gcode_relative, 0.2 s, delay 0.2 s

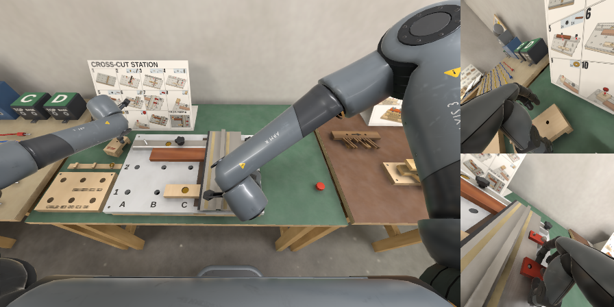R 383 -42 83, 3 -1 -100, 97 -24 4, 14, tips 17 25 107, 26 66 109, 6 45 64, -13 42 57. L 626 498 64, 1 1 -100, -28 -96 -1, 70, tips 17 -3 123, 27 -90 125, 6 -90 125, -16 -91 121. Base. Head 0 53. Camera 124 1 624, 60 0 -80, 0 -100 0

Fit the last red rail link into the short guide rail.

T1 G91 G1 X-0.3 Y0.3 Z-2.0 A0.0 B0.0 C0.0 S0.0
T2 G91 G1 X0.0 Y0.0 Z0.0 A0.0 B0.0 C0.0 S69.6
